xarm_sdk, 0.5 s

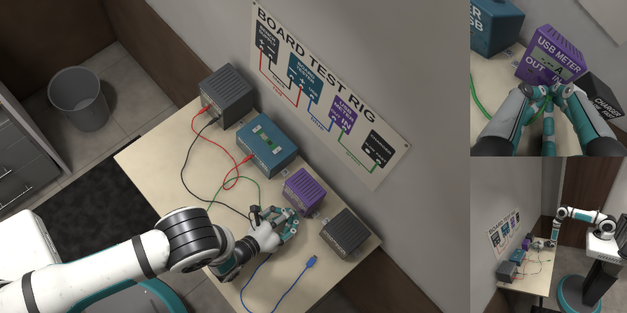R 706 -33 44, 94 14 -32, 4 -96 -29, 8, tips 0 -13 146, 11 -4 146, 8 11 146, -6 9 145, -10 -3 145. Base. Camera 385 -274 1369, 20 33 -92, 85 -53 -1
arm.set_servo_cartesian([706.4, -33.4, 43.7, -137.6, -64.6, -37.1])
arm.set_gripper_position(45)
arm.move_thumb(0.0, -13.0, 146.3)
arm.move_index(11.3, -3.9, 146.2)
arm.move_middle(7.9, 10.5, 146.2)
arm.move_ring(-5.8, 8.5, 144.9)
arm.move_little(-10.3, -3.0, 145.4)
base.move(0.0, 0.0, 0.0)

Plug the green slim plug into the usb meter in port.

arm.set_servo_cartesian([711.8, -32.2, 42.7, -139.5, -67.5, -27.1])
arm.set_gripper_position(0)
arm.move_thumb(0.0, -4.1, 141.2)
arm.move_index(-0.7, 0.0, 139.2)
arm.move_middle(-0.1, -0.5, 139.0)
arm.move_ring(0.1, -0.4, 139.0)
arm.move_little(1.5, 0.0, 138.5)
base.move(0.1, 0.0, 0.0)
